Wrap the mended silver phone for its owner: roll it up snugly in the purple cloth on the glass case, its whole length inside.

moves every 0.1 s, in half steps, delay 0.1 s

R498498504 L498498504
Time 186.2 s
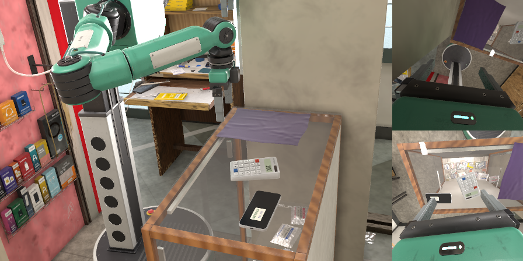C526 R508620528500600500526500597110e420576497 L523579649500600500474500404110e512491736

R500502497500508500500 L485498506
R505510487500520500497 L465500510
R509520474500534500500 L442500519
R512528465499546498497 L421498531e471482521
R516532460499554498500 L422498550e463484538
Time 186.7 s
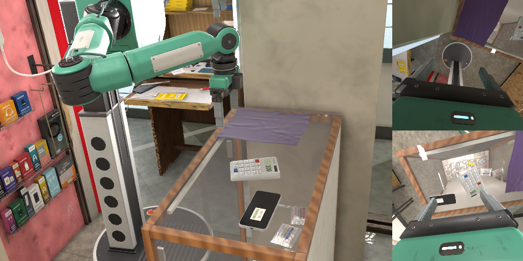C526 R510623524500600501544499590104e420577497 L514579652500600500474500404110e510490738

R518534456498558501500 L436500569e485512566
R519536455498558501500 L456500570e503530571
R522538458500558500496 L476500556
R521536456499558498500 L486500532
R517536451499560498497 L491498511
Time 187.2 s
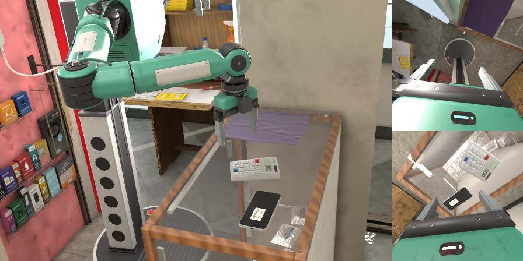C526 R516634511500600501585500553100e422580498 L501579667500600499474499404110e505492753

R516536450499560498500
R518536453497558500500
R518536456498558501500
R519536457500558500496
R519534457499556498500
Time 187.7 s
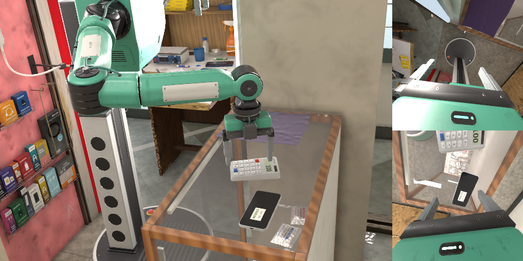C526 R521645497499600500600501499093e427584499 L500579667500600500473500404110e504492755

R517532459497554500500
R513526466497546500500
R507518475499532498500
R504508488499518498500
hold
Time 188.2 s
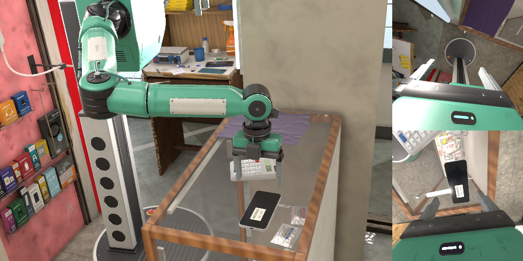C526 R525653488500600500591500458093e432588500 L500579667500600500473500404110e504492755

hold
hold
R498498501500500500500
hold
hold
L496498505
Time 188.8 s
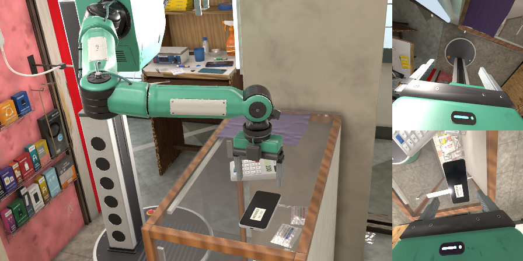C526 R525653487500600500590500457093e432588500 L500579667500600500474500404110e504492755

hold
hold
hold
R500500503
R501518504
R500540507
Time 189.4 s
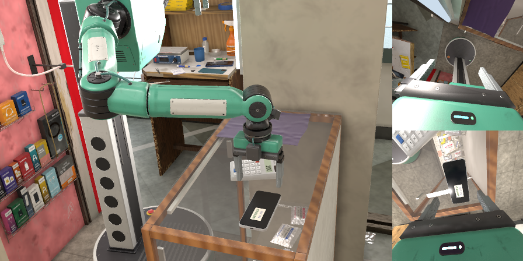C526 R525653487500600500590500457093e432588500 L500578667500600500474500404110e504492755

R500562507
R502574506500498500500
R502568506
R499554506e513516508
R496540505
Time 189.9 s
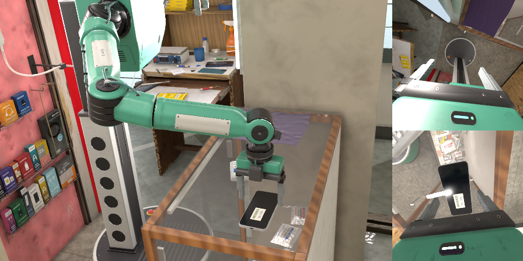C526 R526670488500600500591500458093e435594502 L500579667500600500474500404110e504492755

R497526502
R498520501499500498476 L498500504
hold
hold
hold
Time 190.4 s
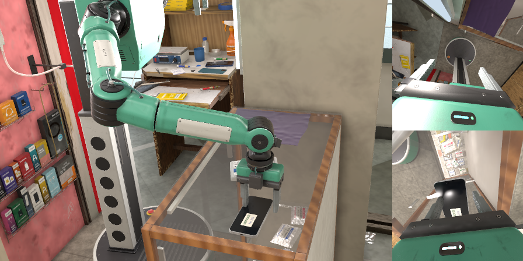C526 R525674489499600501591501458070e437595503 L500579668500600499473500404110e505492755

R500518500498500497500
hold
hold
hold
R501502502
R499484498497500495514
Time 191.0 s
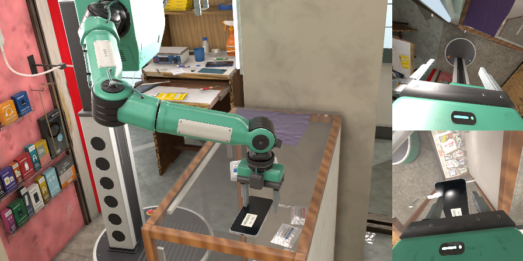C526 R525674489498600501591502458070e437595503 L500579668500600500474500404110e505492755

R488468489
R472460481498502497523
R466470480
R473484482
R486494490
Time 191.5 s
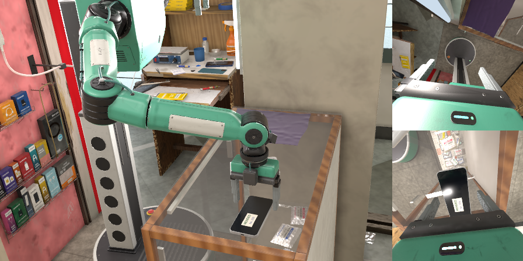C526 R521668485500600499590500457094e431591501 L500578667500600500474500404110e504492755

hold
hold
hold
hold
hold
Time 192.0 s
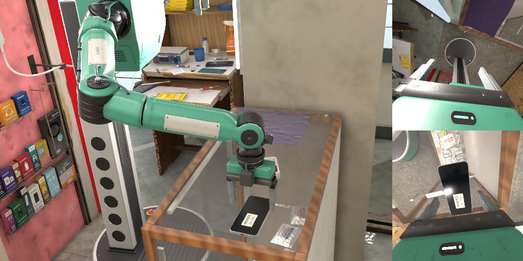C526 R520668483500600500590500457094e430591501 L500579667500600500474500404110e504492755

R498496504
R496494505
hold
hold
R500512503500502500500
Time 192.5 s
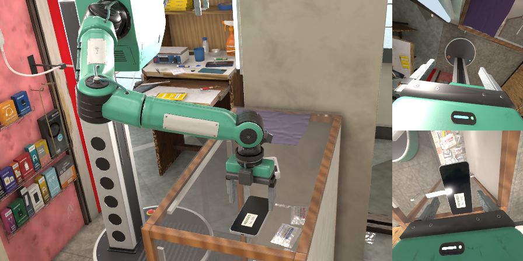C526 R519667484500600499590500457094e429591500 L500579667500600500474500404110e504492755

R500526503
R500530503
R498526501
R497522502
R497518502
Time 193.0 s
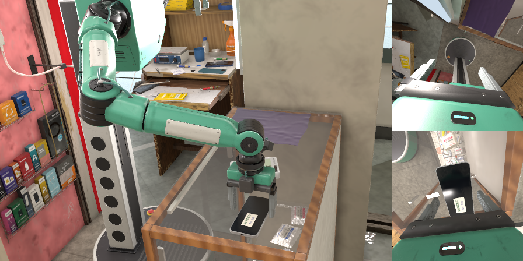C526 R519674484500600500590500456094e431593501 L500579667500600500474500404110e504492755

R498508501
hold
R498502501500500500476
hold
hold
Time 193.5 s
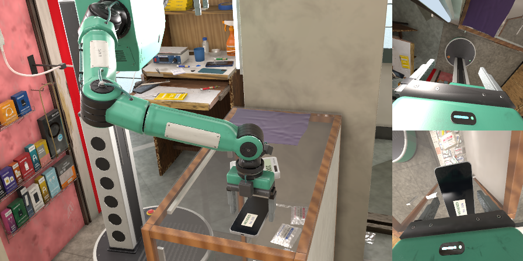C526 R519676484500600500590500456086e431594502 L500579667500600500474500404110e504492755

R498502504500500500495
hold
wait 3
R498480504
R499458508
R505442531
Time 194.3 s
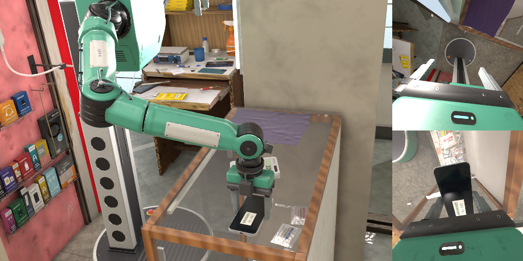C526 R519674484500600500590500456073e431594501 L500579667500600500474500404110e504492755

R506444561
R509464589
R511484602
R514496607
R514498607
